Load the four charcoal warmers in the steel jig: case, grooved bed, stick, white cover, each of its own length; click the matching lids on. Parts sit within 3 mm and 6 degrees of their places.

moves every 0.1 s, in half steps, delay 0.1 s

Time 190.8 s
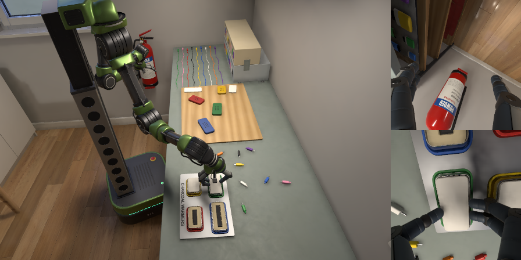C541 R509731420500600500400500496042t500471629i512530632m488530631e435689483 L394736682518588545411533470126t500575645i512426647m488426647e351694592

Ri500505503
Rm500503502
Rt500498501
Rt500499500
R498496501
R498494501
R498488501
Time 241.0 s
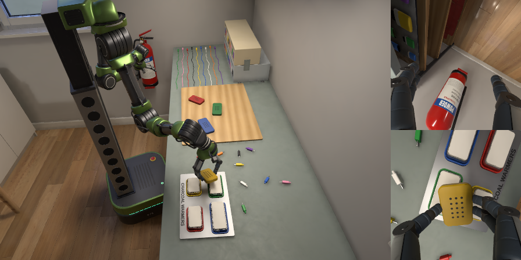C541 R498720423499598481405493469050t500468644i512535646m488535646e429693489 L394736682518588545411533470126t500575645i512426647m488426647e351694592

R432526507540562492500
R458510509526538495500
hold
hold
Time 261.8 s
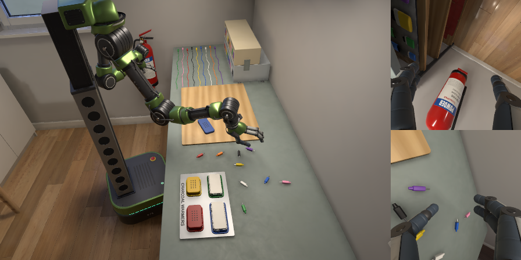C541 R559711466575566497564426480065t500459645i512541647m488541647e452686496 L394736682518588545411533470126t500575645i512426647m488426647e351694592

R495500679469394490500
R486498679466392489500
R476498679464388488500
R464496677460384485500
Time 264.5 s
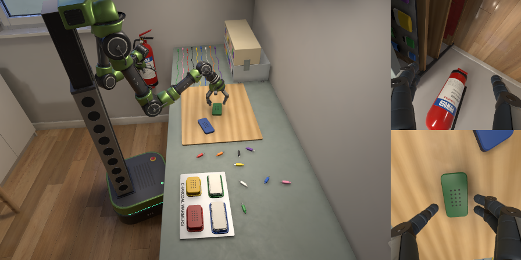C541 R521721558500600500400500508065t500459645i512541647m488541647e431695524 L394736682518588545411533470126t500575645i512426647m488426647e351694592

hold
hold
R497518499
R497538499
R497548499
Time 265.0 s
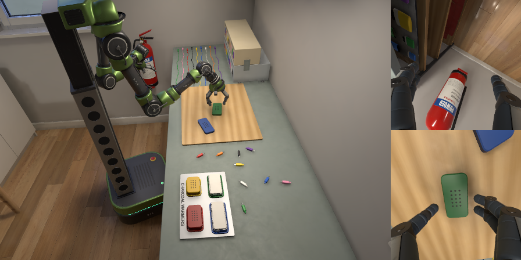C541 R521722558500600500400500508065t500459645i512541647m488541647e431695524 L394736682518588545411533470126t500575645i512426647m488426647e351694592

R497546499
R498536501
R500524500
R498514501
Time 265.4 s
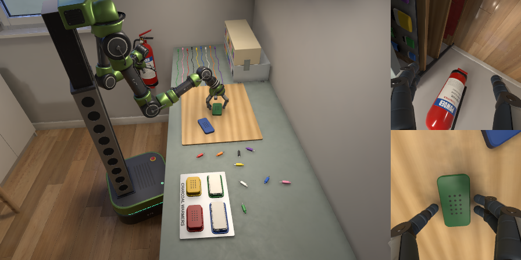C541 R521729558500600500400500508065t500459645i512541647m488541647e429695523 L394736682518588545411533470126t500575645i512426647m488426647e351694592

hold
hold
hold
Rt500505500i500492500m500492500
Ri500490500m500490500
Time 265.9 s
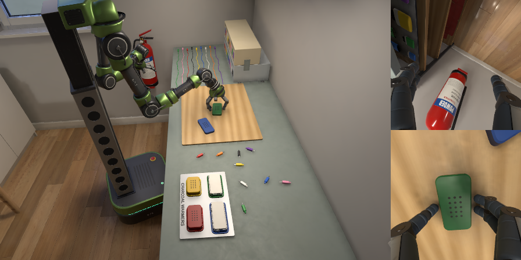C541 R521731558500600500400500508064t500459645i512540647m488541647e428695522 L394736682518588545411533470126t500575645i512426647m488426647e351694592

Rt500505500i500495500m500495500
R499500498t500505500i500495500m500495500
Rt500513498i500491498m500491498
Rt500525493i500481495m500481495
Rt500534488i500472492m500472492
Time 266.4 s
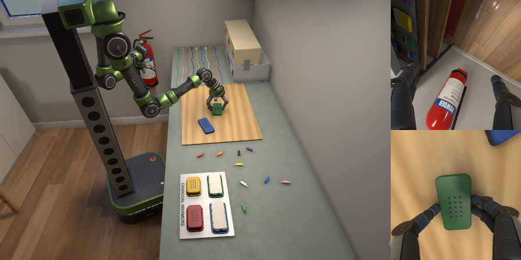C541 R521731558500600500400500508052t500465645i512534647m488534647e428695523 L394736682518588545411533470126t500575645i512426647m488426647e351694592

hold
R499496498t500534488i500471492m500471492
R499494498t500533488
R497488499
R498480501
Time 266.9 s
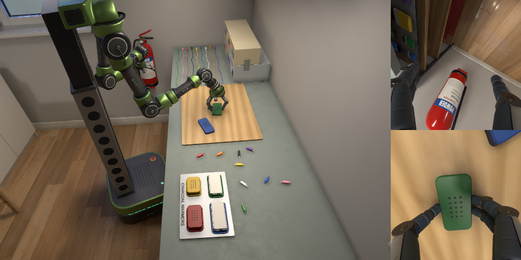C541 R521731558500600500400500508050t500466644i512534646m488533646e428695522 L394736682518588545411533470126t500575645i512426647m488426647e351694592

R500468500504506499500
R504454501513516500500
R515442499526534501500
R525430499542556504500
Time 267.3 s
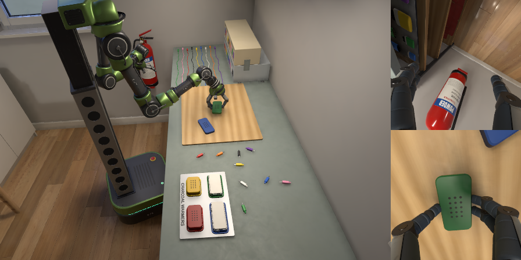C541 R521727558500600502401500511050t500466644i512534646m488533646e429695523 L394736682518588545411533470126t500575645i512426647m488426647e351694592

R536428493556578507500
R544434486567596510500
R552446475571608513500
R558460462572616516500
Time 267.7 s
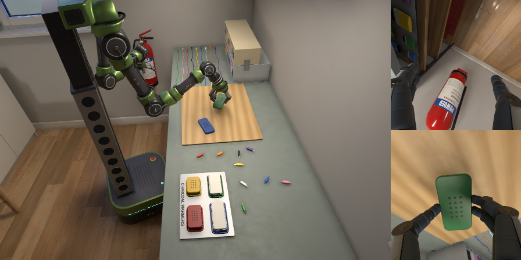C541 R526716558503596529412489545050t500466644i512534646m488533646e435694522 L394736682518588545411533470126t500575645i512426647m488426647e351694592

R563470445568620518500
R564482430566624519500
R564490413563626520500
R562498397558628519500
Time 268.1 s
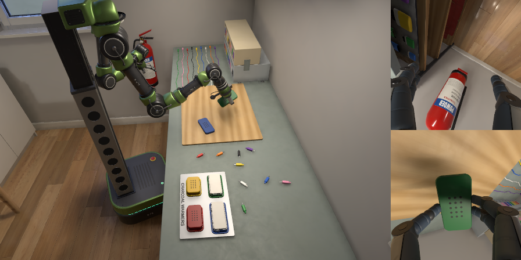C541 R536710552523580556457457580050t500466644i512534646m488533646e439693519 L394736682518588545411533470126t500575645i512426647m488426647e351694592

R561500380556628518500
R555502365551630518500
R548504351549630516500
R540502341546630515500
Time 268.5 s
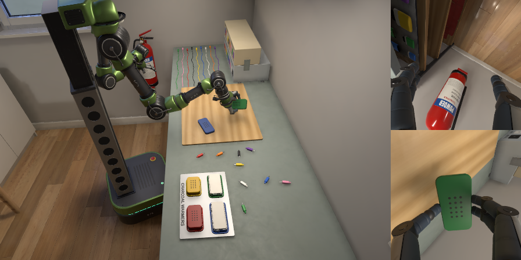C541 R547710534555566551519431569050t500466644i512534646m488533646e440693514 L394736682518588545411533470126t500575645i512426647m488426647e351694592

R529502334543628512500
R518500332541624508500
R507498332538622505500
R498498330537620502500
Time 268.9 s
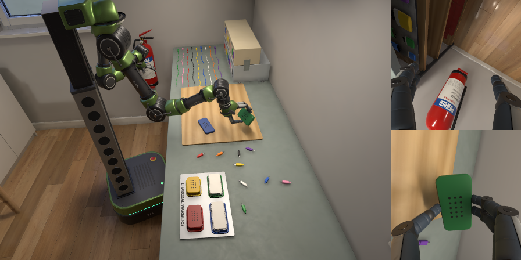C541 R554710508576562519559422521050t500466644i512534646m488533646e442692509 L394736682518588545411533470126t500575645i512426647m488426647e351694592

R488496332536618500500
R478496334537618497500
R466494336538620495500
R456492337542624491500
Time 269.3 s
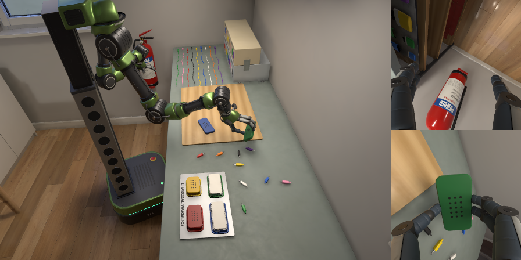C541 R554710479575563480554424465050t500466644i512534646m488533646e443691504 L394736682518588545411533470126t500575645i512426647m488426647e351694592

R445492341543626489500
R435492349546628487500
R425496359550630486500
R420498374554630485500
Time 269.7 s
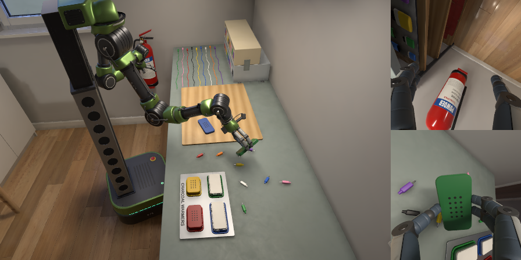C541 R546709453553568450510436424050t500466644i512534646m488533646e443690498 L394736682518588545411533470126t500575645i512426647m488426647e351694592

R416504390558628483500
R415510407562626482500
R413526425564624483500
R416550443569622484500
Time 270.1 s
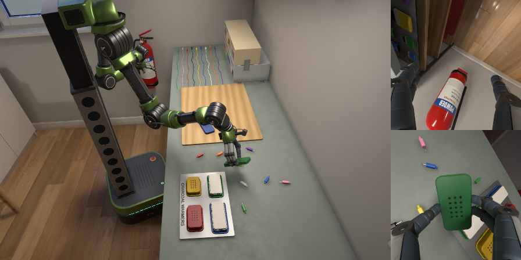C541 R532710433521582447448463423050t500466644i512534646m488533646e443689492 L394736682518588545411533470126t500575645i512426647m488426647e351694592

R422560460569616486500
R431556474568606488500
R443538484562590490500
R457520492550570492500
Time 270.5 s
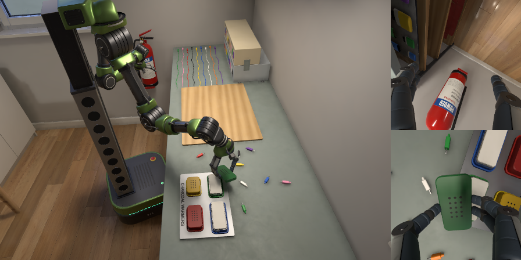C541 R519719426501597475407492464050t500466644i512534646m488533646e440689487 L394736682518588545411533470126t500575645i512426647m488426647e351694592

R470508498537548495500
hold
R492498503508512499500
hold
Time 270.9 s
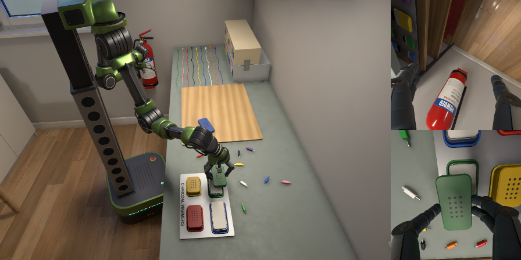C541 R514722425500600499400500494050t500466644i512534646m488533646e438689484 L394736682518588545411533470126t500575645i512426647m488426647e351694592

hold
R496498501500500500500
R496498499
R487502488
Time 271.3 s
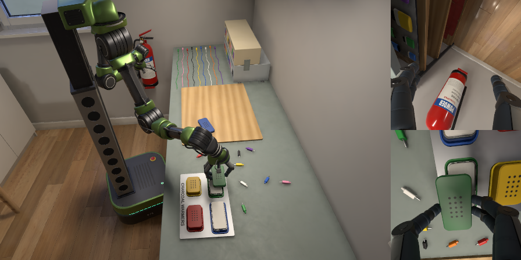C541 R514722425500600500400500496050t500466644i512534646m488533646e438689484 L394736682518588545411533470126t500575645i512426647m488426647e351694592

R478506476501500502500
R474512469
R477518472501500502500
R483518483
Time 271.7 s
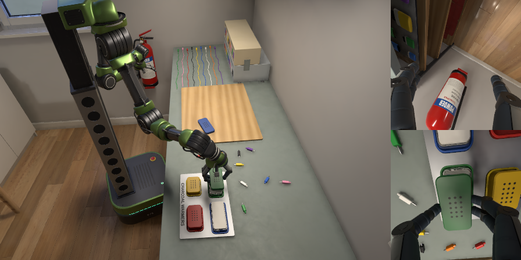C541 R510724421499600500400499496050t500466644i512534646m488533646e437688482 L394736682518588545411533470126t500575645i512426647m488426647e351694592

R490518491
R495514498
R498514501
R498510501
